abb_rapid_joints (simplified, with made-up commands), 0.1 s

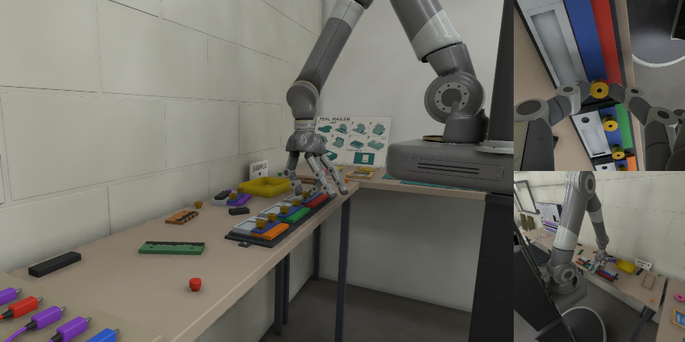R joints -5 21 12 134 -16 34 -163, 411 102 862, -5 0 -100, -100 6 5, 21, tips 0 -23 176, 30 111 167, 0 21 178, -30 113 167. Torso joints 738. Base. Camera -129 963 1085, 64 -75 -17, -76 -65 1
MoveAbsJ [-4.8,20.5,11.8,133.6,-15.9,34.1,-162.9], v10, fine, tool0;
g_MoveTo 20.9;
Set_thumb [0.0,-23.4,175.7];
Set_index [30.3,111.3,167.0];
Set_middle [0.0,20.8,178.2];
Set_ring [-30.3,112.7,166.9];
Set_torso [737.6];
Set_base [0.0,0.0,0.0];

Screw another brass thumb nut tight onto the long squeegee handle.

MoveAbsJ [-5.0,21.0,11.7,133.7,-15.9,33.4,-162.4], v30, fine, tool0;
g_MoveTo 6.3;
Set_thumb [0.0,-20.2,174.9];
Set_index [30.3,111.0,167.2];
Set_middle [0.0,15.2,176.3];
Set_ring [-30.3,117.8,162.8];
